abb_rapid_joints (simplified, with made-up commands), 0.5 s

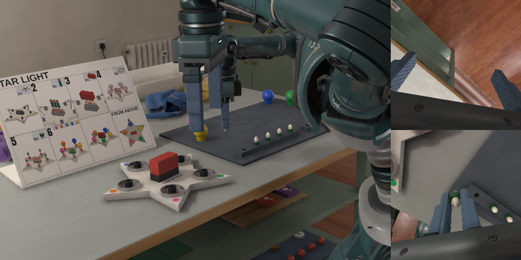R joints 65 65 -64 123 -97 98 41, 372 -270 115, 0 1 -100, 24 -97 -1, 15. L joints 10 114 23 127 -50 100 -137, 269 318 329, 0 0 -100, 0 100 0, 110. Torso joints 414. Base. Camera 71 1070 562, 26 -91 -32, -96 -26 -5
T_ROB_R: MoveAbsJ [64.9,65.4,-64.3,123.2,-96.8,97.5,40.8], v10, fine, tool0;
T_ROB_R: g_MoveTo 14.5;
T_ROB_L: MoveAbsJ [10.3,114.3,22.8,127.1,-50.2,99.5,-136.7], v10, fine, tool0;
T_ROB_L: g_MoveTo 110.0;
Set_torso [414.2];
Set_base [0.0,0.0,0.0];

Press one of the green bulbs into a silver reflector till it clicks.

T_ROB_R: MoveAbsJ [70.4,40.9,-67.5,104.4,-102.1,102.1,45.2], v300, fine, tool0;
T_ROB_R: g_MoveTo 0.4;
Set_base [-0.1,0.0,0.0];
